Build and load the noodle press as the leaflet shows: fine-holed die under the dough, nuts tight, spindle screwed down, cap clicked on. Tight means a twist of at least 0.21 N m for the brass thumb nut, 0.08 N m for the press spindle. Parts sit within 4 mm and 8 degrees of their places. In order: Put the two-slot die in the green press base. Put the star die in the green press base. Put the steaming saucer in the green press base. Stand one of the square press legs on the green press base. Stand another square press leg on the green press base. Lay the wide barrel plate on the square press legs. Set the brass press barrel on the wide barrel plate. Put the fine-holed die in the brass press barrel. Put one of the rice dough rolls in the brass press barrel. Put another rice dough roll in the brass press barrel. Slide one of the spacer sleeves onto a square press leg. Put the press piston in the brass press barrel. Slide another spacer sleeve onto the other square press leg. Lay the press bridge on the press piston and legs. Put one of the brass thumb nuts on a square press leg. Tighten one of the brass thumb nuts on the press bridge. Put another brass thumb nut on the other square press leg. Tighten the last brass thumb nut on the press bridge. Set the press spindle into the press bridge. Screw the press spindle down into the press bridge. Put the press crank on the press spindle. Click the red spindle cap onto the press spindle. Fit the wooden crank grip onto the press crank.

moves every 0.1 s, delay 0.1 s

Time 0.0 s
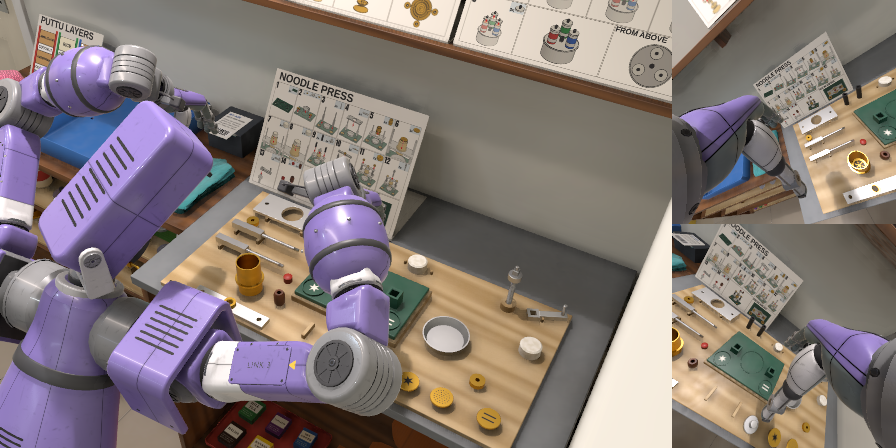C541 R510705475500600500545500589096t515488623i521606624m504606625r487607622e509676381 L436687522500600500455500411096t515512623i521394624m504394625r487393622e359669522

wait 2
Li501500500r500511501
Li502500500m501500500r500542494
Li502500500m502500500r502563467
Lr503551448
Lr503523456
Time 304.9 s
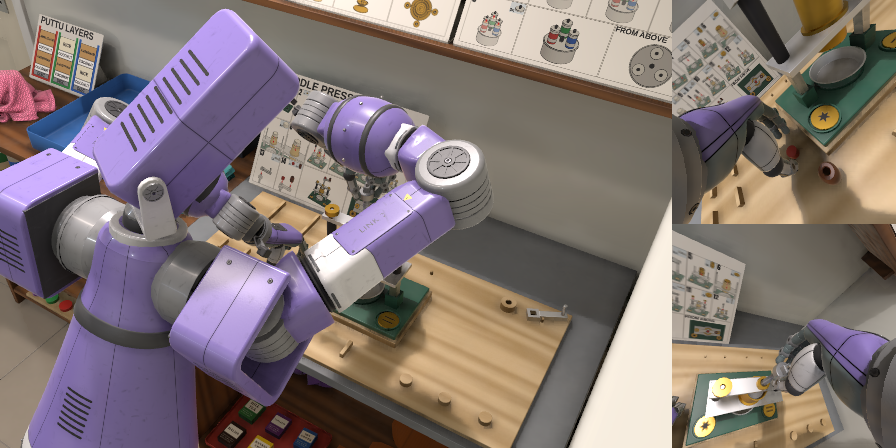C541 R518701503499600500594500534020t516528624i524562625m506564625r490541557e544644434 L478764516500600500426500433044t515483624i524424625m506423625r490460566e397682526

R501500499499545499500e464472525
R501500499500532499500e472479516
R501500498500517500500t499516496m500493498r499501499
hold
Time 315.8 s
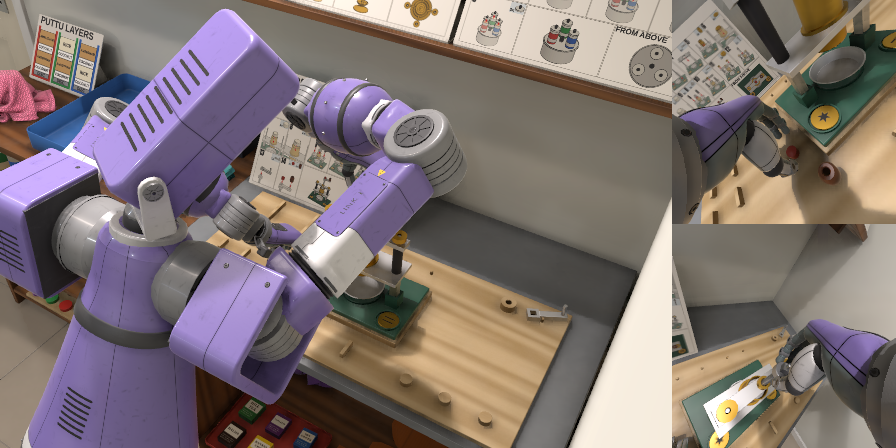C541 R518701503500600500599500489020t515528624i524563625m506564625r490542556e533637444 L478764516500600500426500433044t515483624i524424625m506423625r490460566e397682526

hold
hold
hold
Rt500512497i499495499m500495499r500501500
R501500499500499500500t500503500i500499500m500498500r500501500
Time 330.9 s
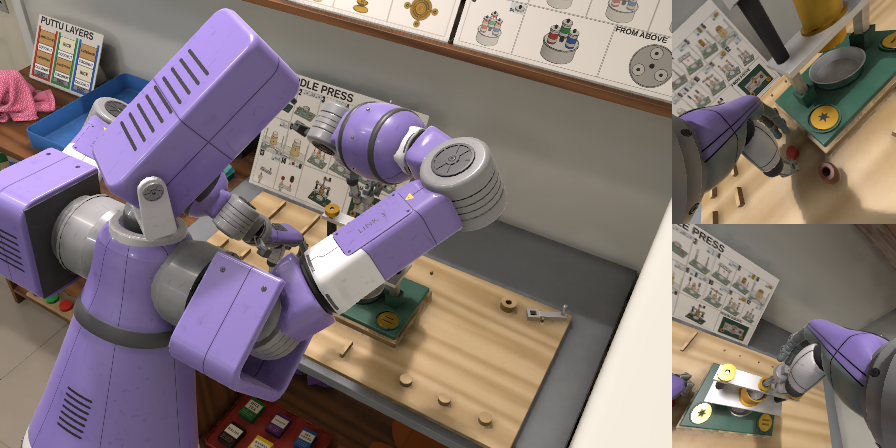C541 R518702504499600500570500572029t515524625i524569625m506569625r490540566e545637426 L478764516500600500426500433044t515483624i524424625m506423625r490460566e397682526

R501500499t500501500i500495500m500495500
Ri500495500m500500499
R502500499500504500500t500500499i500495500m500500499
R501500499500510500500t500504499i500499500m500499500
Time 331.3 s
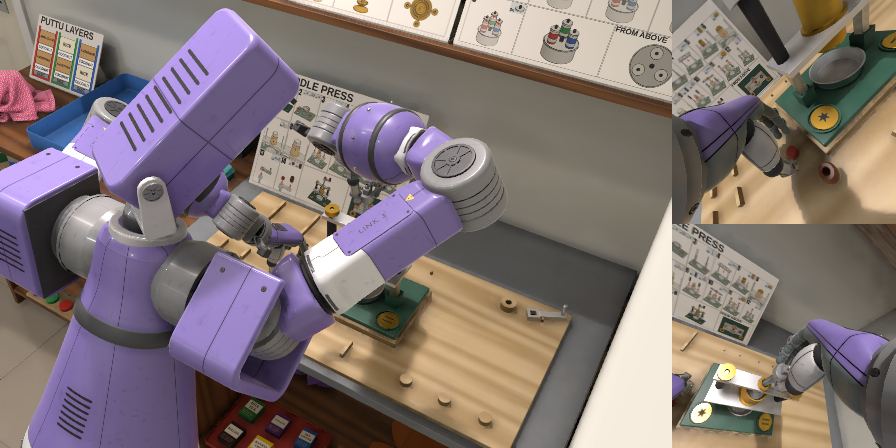C541 R518702504499600500570500571024t515525625i524563626m506565626r490540566e545637425 L478764516500600500426500433044t515483624i524424625m506423625r490460566e397682526

R500500499500515500500t501513497i499497498m500495499r500500499
R500500499499517500500t501521494i498493497m500491497r500500497e489493514
R500500500499517500500t502519495i498492497
R500499500500516499500r500500497
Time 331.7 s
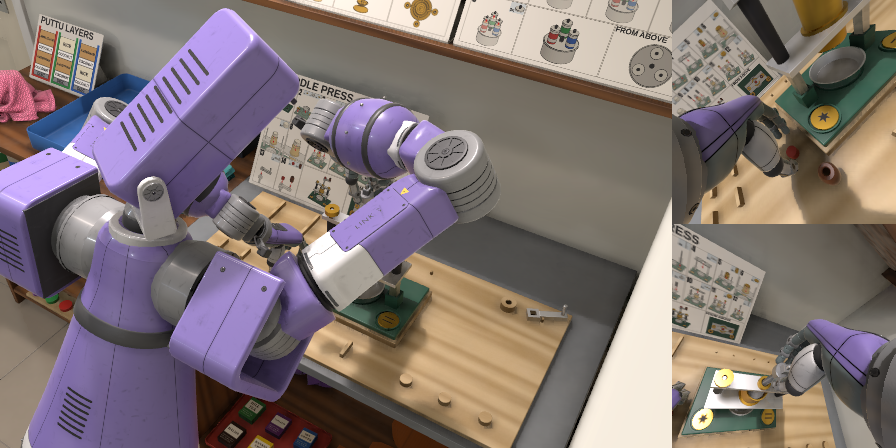C541 R518702503499600500582501558021t514528624i524562625m507564625r490541565e542636429 L478764516500600500426500433044t515483624i524424625m506423625r490460566e397682526

R501499499500515500500t505519494i498491497m499490496r500500497
R501500499500515500500t507522494i498490497m499489496
R501500499500512500500t508524492i498489496m499488495r500500497
R500499499500508500500
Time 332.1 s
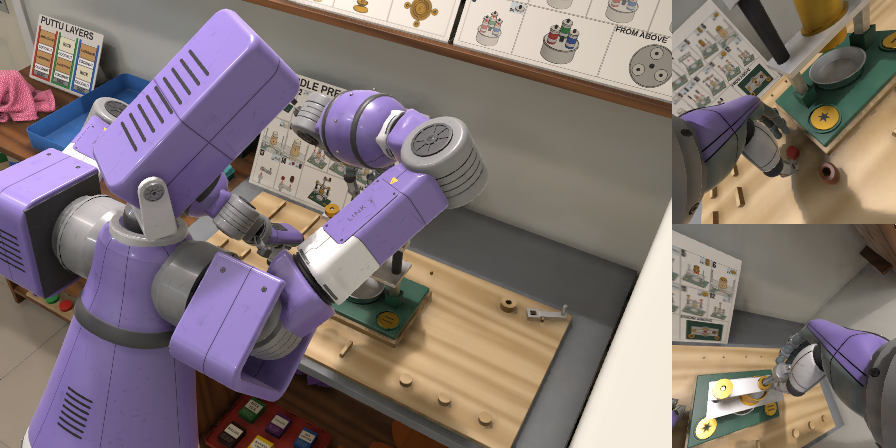C541 R518702503499600501592501538020t512528624i524562625m506564625r490541561e539634434 L478763516500600500426500433044t515483624i524424625m506423625r490460566e397682526

R500500500499506500500t509524492r500501497
R501500500499505500500t510524492
R500500499500498500500
R500500499501496500500t511524492r500501498
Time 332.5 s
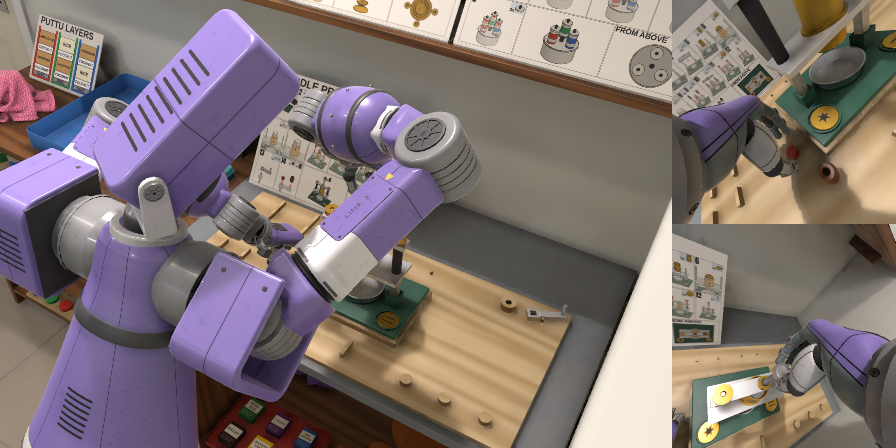C541 R518702503499600500596501529019t510528624i524561625m507564625r490541558e537634437 L478764516500600500426500433044t515483624i524424625m506423625r490460566e397682526

hold
hold
Rt511523492i497488496r500501500
Rt506512497i498494498m500494498
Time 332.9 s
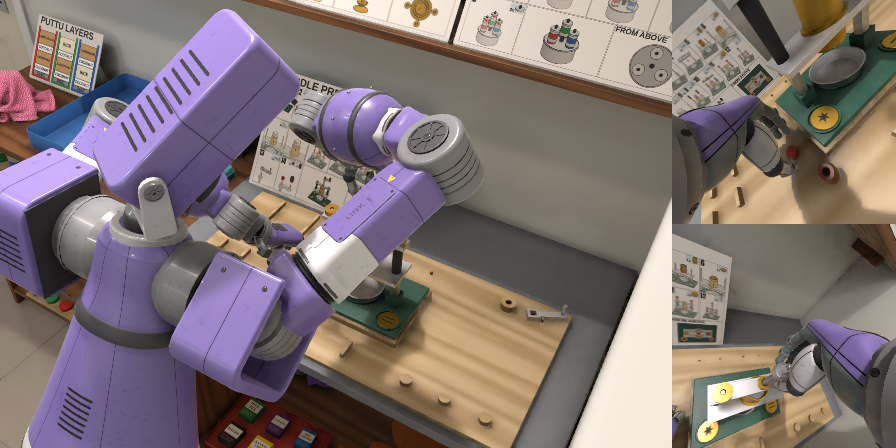C541 R518702503499600501594500533019t512528624i524562625m506564625r490543556e538635436 L478764516500600500426500433044t515483624i524424625m506423625r490460566e397682526

R500500500500501500500t500499500i501500500m500499500r500499500
Ri500501500m500501500r500499500
Rt500499500i500502500m500502500
R500496500t501499500i500502500m500502500
R500488500t501498500i500503500m500503500
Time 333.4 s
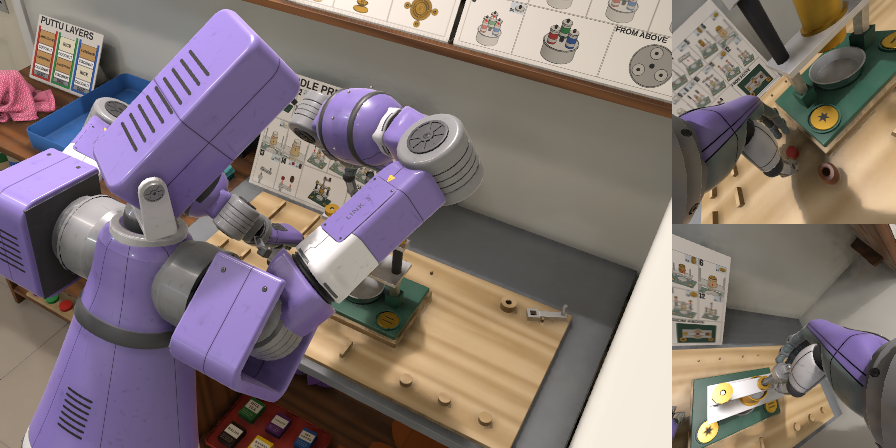C541 R518702503499600501595500532024t511526624i525564625m507566625r490542556e538635436 L478764516500600500426500433044t515483624i524424625m506423625r490460566e397682526

R502477500t502492500i500509500m500508500r500499504
R506467499t502488500i499514500m500513500r500499505
R518471497500501500500t502485500i499517500m500516500r500499507e503490484
R536485495500503500500t502484500i499518500m500517500r500499506e510498479
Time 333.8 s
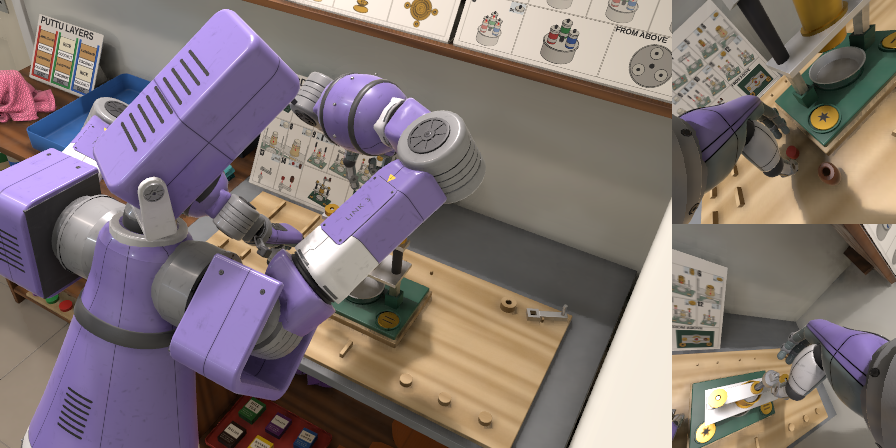C541 R520691503499600501595500532044t513517624i524576625m507577625r490541560e538632433 L478764516500600500426500433044t515483624i524424625m506423625r490460566e397682526

R549505493500504500500t501483500i500518500m500517500e518510477
R556518493500505500500t501484500i500513500m500516500e520518480
R557525493500506500500i500509500r500500501e518519482
R557531492499506500500i500505500e517522485
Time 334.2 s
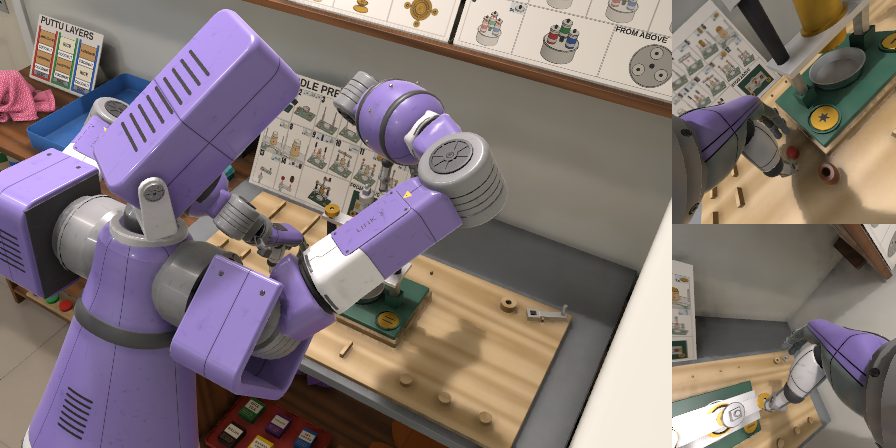C541 R540694500499600501596501526086t515496625i524596625m507598626r490540565e544634424 L478763516500600500426500433044t515483624i524424625m506423625r490460566e397682526

R554534492500506499500r500500501e514521488
R553535492500507499500
R553538492500508500500
R551537493501508500500
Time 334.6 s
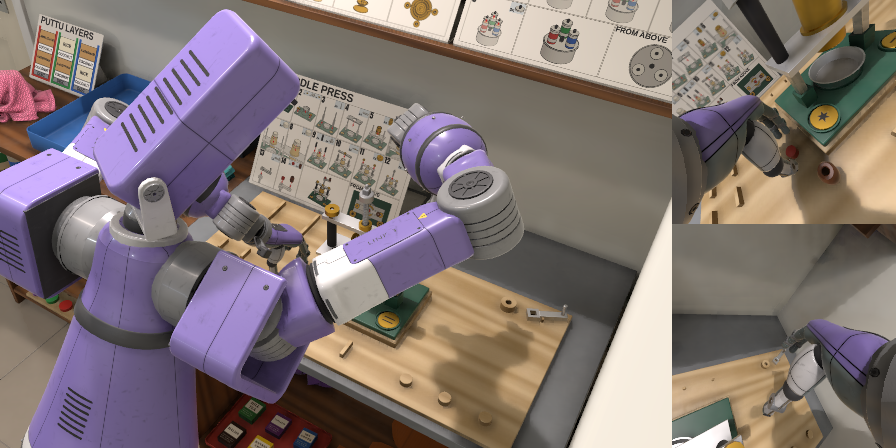C541 R563708497499600500599501517092t515493624i524600625m507600626r490540566e550643419 L478764516500600500426500433044t515483624i524424625m506423625r490460566e397682526

R550539493501508499500e508528499
R549540494500508499500e506528503
R549542494500508499500
R548543494500507499500
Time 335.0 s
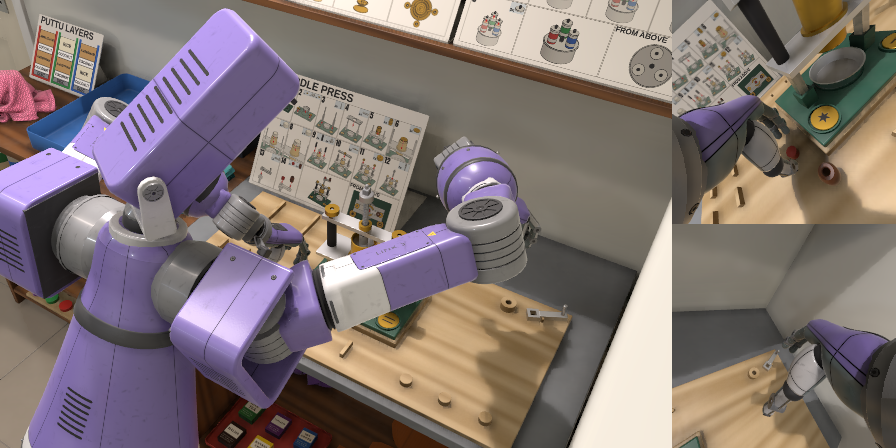C541 R584724493499600500600501505092t515493624i524600625m507600626r490540566e553654419 L478763516500600500426500433044t515483624i524424625m506423625r490460566e397682526

R546545494500506499500
R545546494501506499500
R541548495501506499500
R537549496501505499500
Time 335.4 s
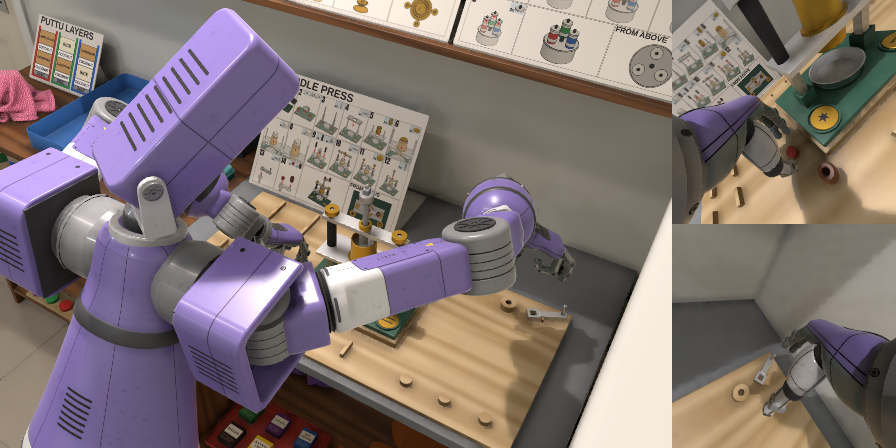C541 R603743490499600499600501496092t515493624i524600625m507600626r490540566e553666424 L478764516500600500426500433044t515483624i524424625m506423625r490460566e397682526

R528544498501503499500
R517536499501502499500
R507521501
R501510501
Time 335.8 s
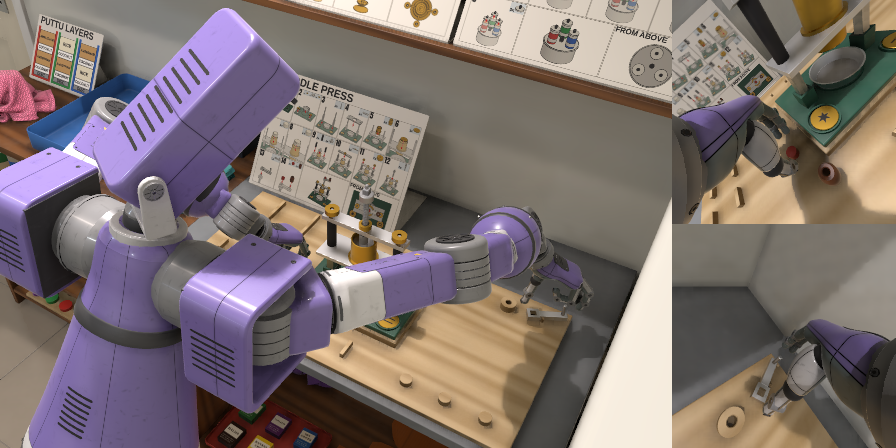C541 R614760489499600500600501492092t515493624i524600625m507600626r490540566e549681433 L478764516500600500426500433044t515483624i524424625m506423625r490460566e397682526

R500502501
hold
hold
R500502502
R500504504
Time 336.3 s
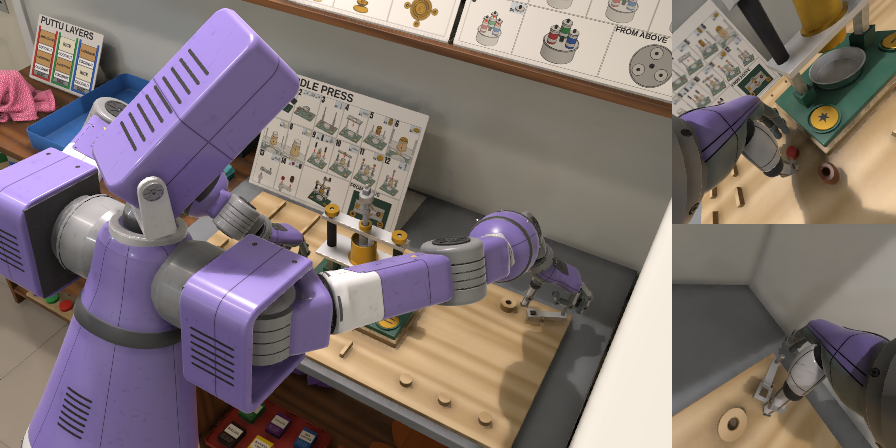C541 R614761489500600500600500492092t515493624i524600625m507600626r490540566e548684434 L478764516500600500426500433044t515483624i524424625m506423625r490460566e397682526

R499508504
R499511502
R500514501
R500515501
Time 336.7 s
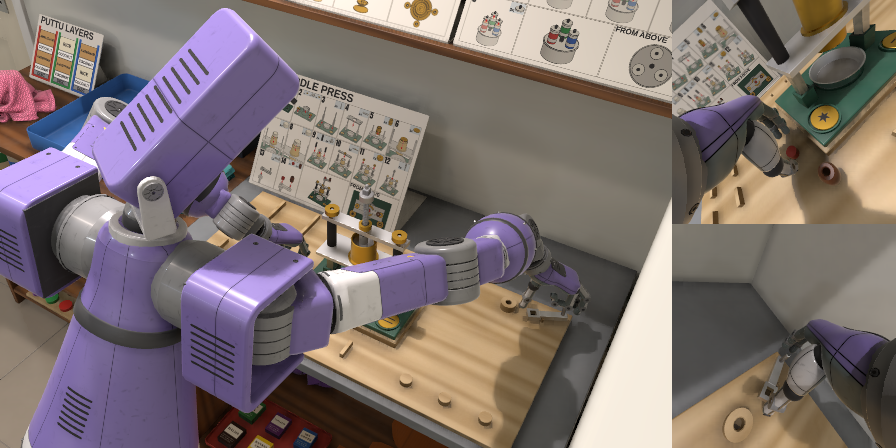C541 R614764490500600500600500492092t515493624i524600625m507600626r490540566e546687436 L478764516500600500426500433044t515483624i524424625m506423625r490460566e397682526

R500513501e492511510
R500509500e494507507
R501504500e497504504
Re499502501
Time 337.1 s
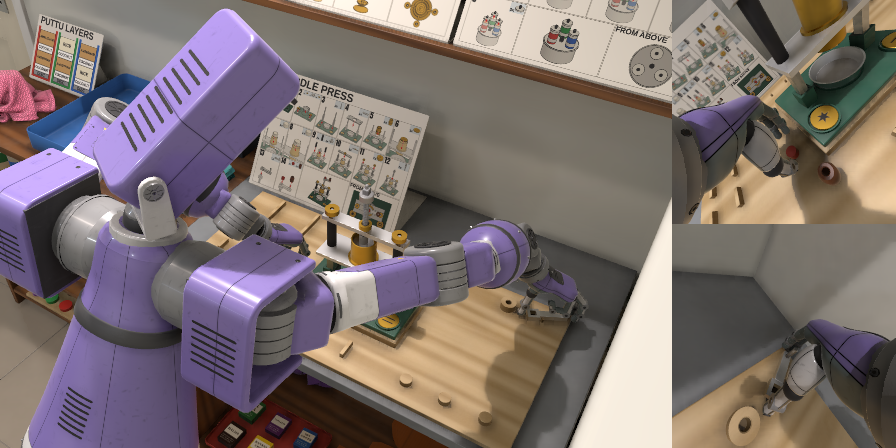C541 R614769490500600500600500492092t515493624i524600625m507600626r490540566e542691440 L478764516500600500426500433044t515483624i524424625m506423625r490460566e397682526

hold
R500500500
Rt500503500i500497500m500498500
Rt500505500i500495500m500496500
Rm500496500
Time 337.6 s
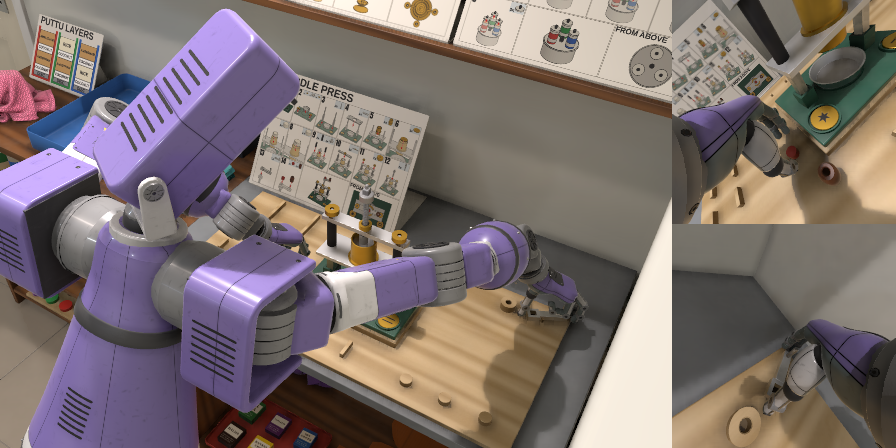C541 R614769490500600500600500492088t515495625i524598626m507600626r490540566e542692440 L478764516500600500426500433044t515483624i524424625m506423625r490460566e397682526

Rt500504500i500496500m500496500
Rt500504500i500496500m500495500
Rt500505500i500496500
Rt500503500i500499500m500499500
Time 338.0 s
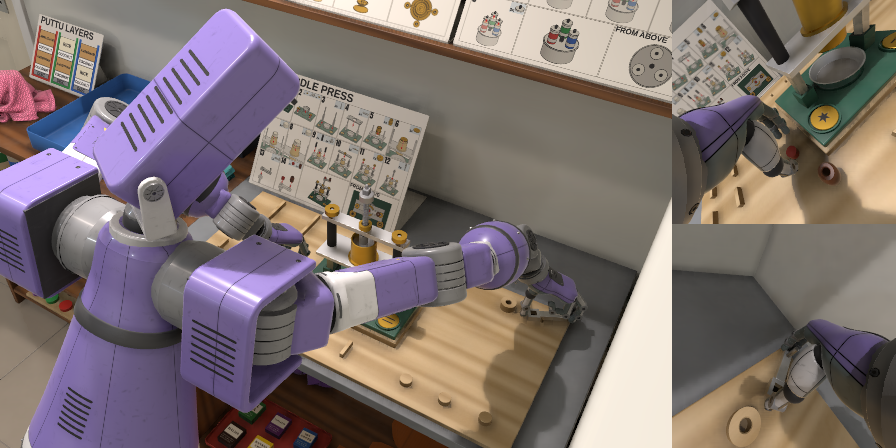C541 R614769490500600500600500492080t515499624i524593625m507595626r490540566e542692440 L478764516500600500426500433044t515483624i524424625m506423625r490460566e397682526

Rt500509501i499496501m500496500r500500498
R500498500t500516501i499492501m500492500r500500497
R500491500t500518501i499491501m500491500r500500497
R499481501i499489500m500490499r500500497
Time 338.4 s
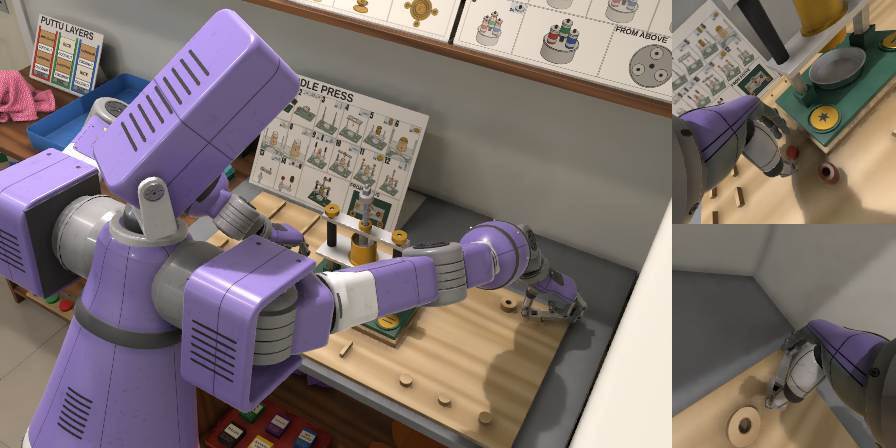C541 R614769490500600500600500492077t515502625i524594626m506595626r490540564e542692440 L478764516500600500426500433044t515483624i524424625m506423625r490460566e397682526

R494465501500502500500r500500497
R488452501499503500500t500516500i499495500m500488499r500500497
R479443502500505500500t500516499m501485499r500500497
R471444502500506501500e511456483
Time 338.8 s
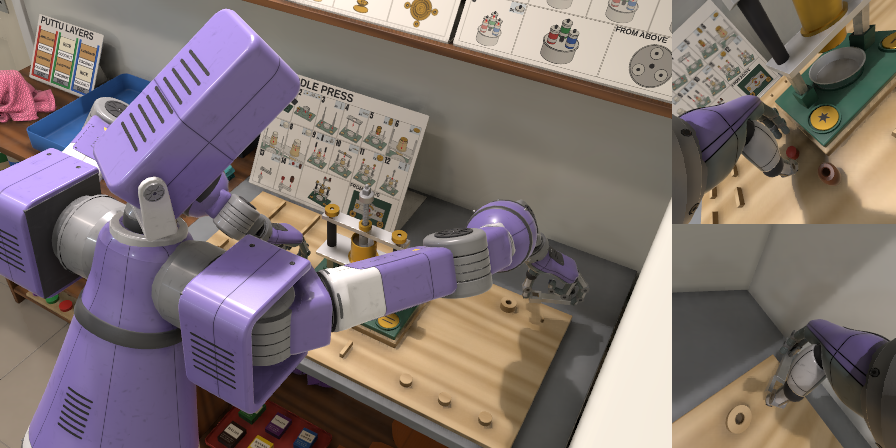C541 R611753491501600500599499489071t516504625i524586626m505596625r490540560e548680434 L478764516500600500426500433044t515483624i524424625m506423625r490460566e397682526

R465446503500507501500t499516499r500501497e506460488
R460449504499508501500e501465492
R456451505499508501500e498469496
R454455505499508501500r500501499e495471500
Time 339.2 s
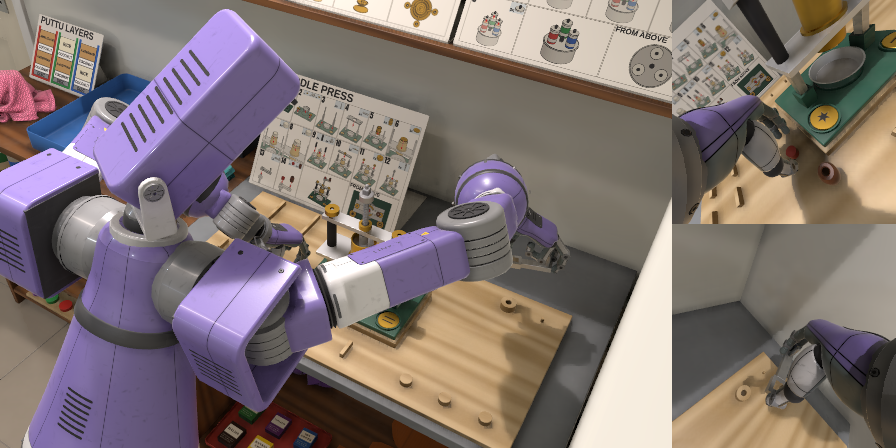C541 R596732492501600500598499478071t515504625i524586626m506596625r490541557e552663427 L478764516500600500426500433044t515483624i524424625m506423625r490460566e397682526

R451457505499509501500
R449460505499509501500
R447460506500509501500r500501499
R446464506499509501500
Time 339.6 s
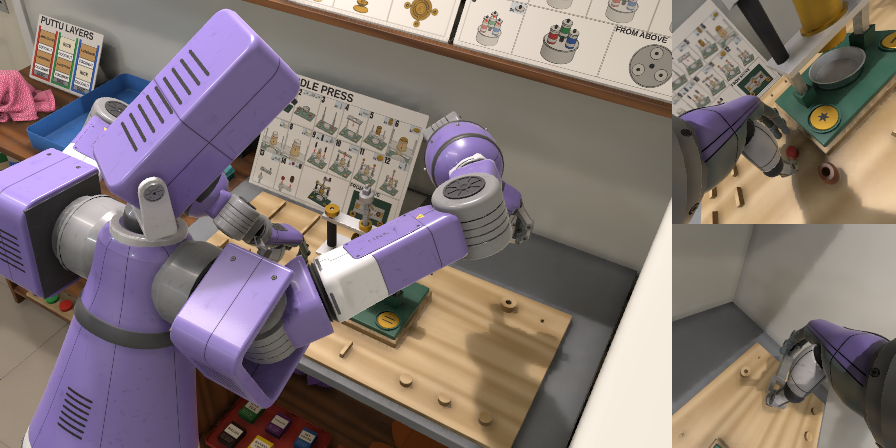C541 R575714494501600500594500467071t515504625i524586626m506596625r490542556e549652428 L478764516500600500426500433044t515483624i524424625m506423625r490460566e397682526

R445466506499509501500e485479518
R444467507499508501500e479473519 Le500499500
R442468507499508501500e473467520
R440472506499507501500e469467521
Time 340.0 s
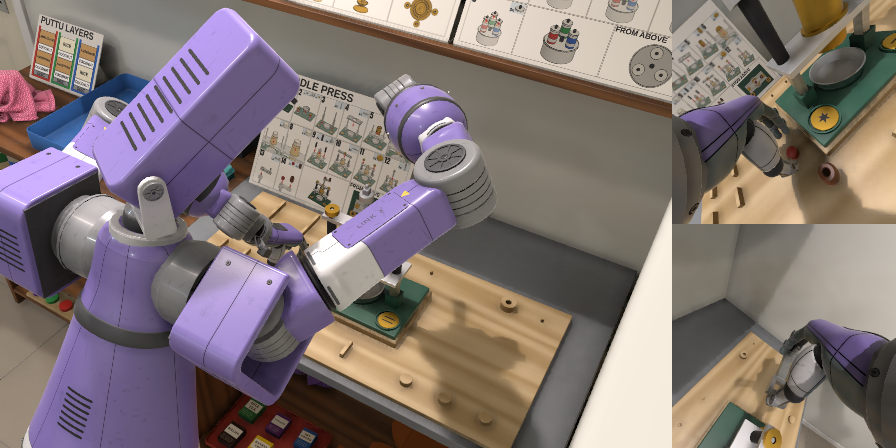C541 R553700497501600500589500455071t515504625i524586626m506596625r490543555e543643434 L478764516500600500426500433044t515483624i524424625m506423625r490460566e397682526

R442476506499506501500e467470520
R444480506499505501500e467475519
R455490505e474485517
R469500503500502501500
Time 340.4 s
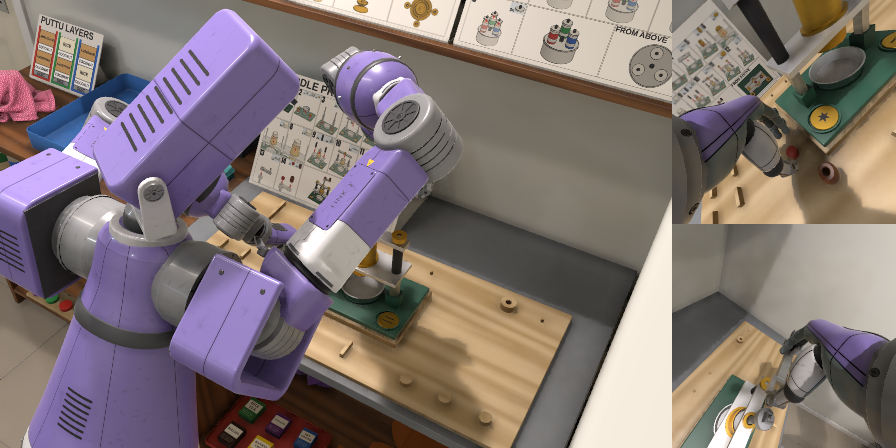C541 R530691499501600500586499448071t515504625i524586626m506596625r490543555e531630442 L478764516500600500426500433044t515483624i524424625m506423625r490460566e397682526

R484504502t498516500
R495502501
hold
hold
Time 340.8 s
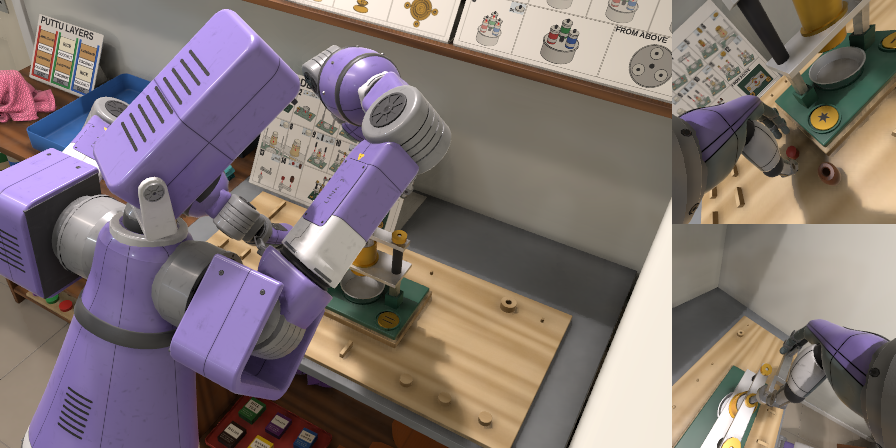C541 R524691500500600500585500447071t514504625i524586626m506596625r490543555e527629445 L478764516500600500426500433044t515483624i524424625m506423625r490460566e397682526

R499500500499499499500
R499500500498498498500
R499500501497497498500
R499501501496497497500e491497506
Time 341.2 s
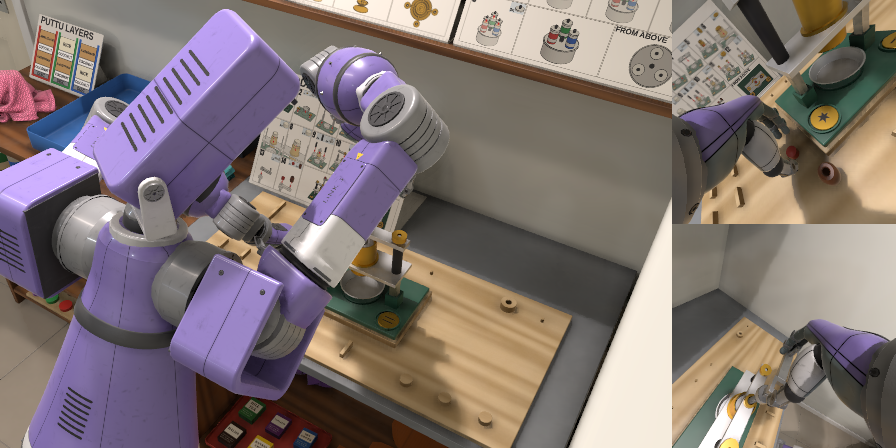C541 R524691500502600498586498449071t514504625i524586626m506596625r490543555e526629445 L478764516500600500426500433044t515483624i524424625m506423625r490460566e397682526

R499503501
R499503501499499499500e493495502
R500504500e495495500
R500504499
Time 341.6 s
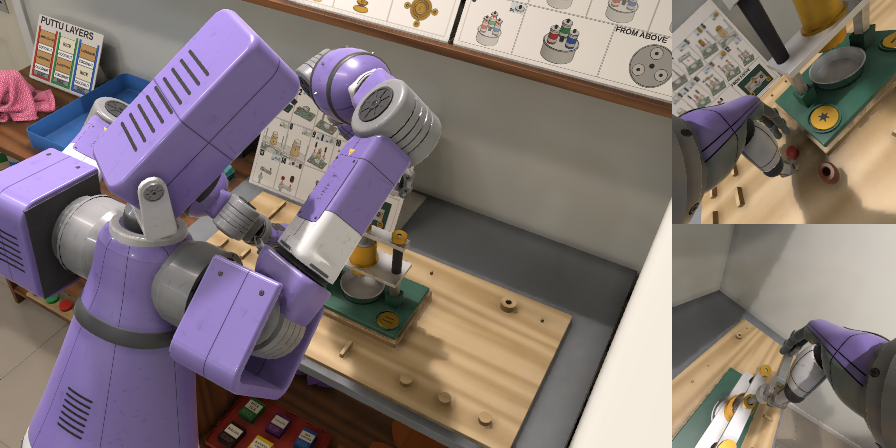C541 R524693500504600495587494451071t514504625i524586626m506596625r490543555e524628447 L478763516500600500426500433044t515483624i524424625m506423625r490460566e397682526

R500505500
R500505500
R500505500
R500505500t501516500
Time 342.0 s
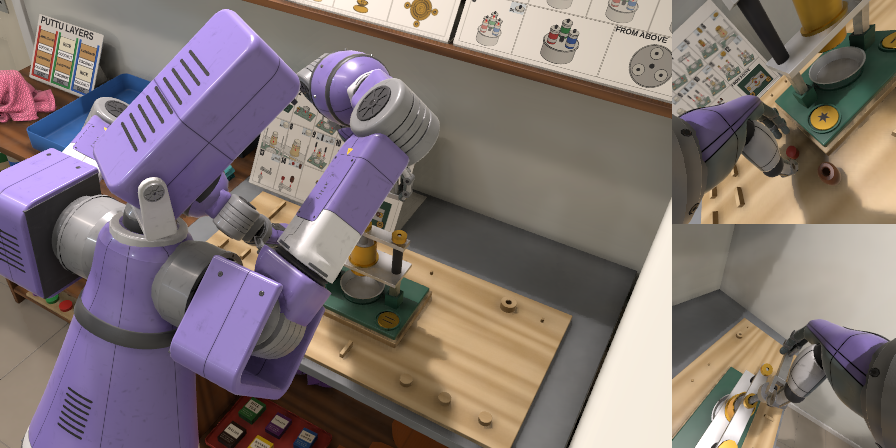C541 R524695500504600495587494451071t514504625i524586626m506596625r490543555e523628447 L478764516500600500426500433044t515483624i524424625m506423625r490460566e397682526

R500505500
R500505500
R501506500
R501507500
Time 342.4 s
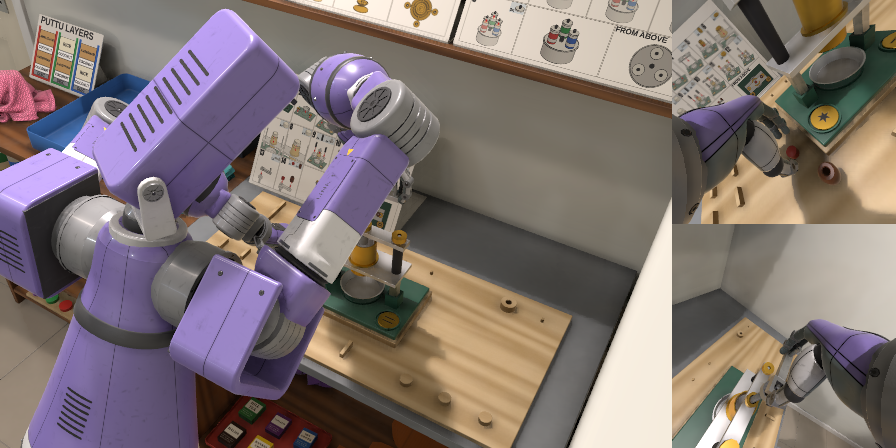C541 R524696500504600495587494451071t515504625i524585626m506596625r490543555e523629448 L478764516500600500426500433044t515483624i524424625m506423625r490460566e397682526

R500506499
R500505499
hold
R500499500
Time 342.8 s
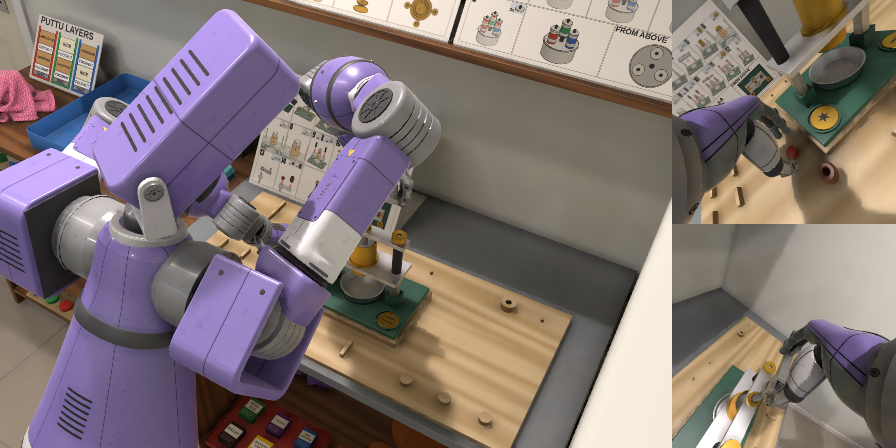C541 R524698500504600495587494451071t515504625i524585626m506596625r490543555e524629448 L478764516500600500426500433044t515483624i524424625m506423625r490460566e397682526

hold
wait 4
R501499499
R501497499
R501496499499500499500
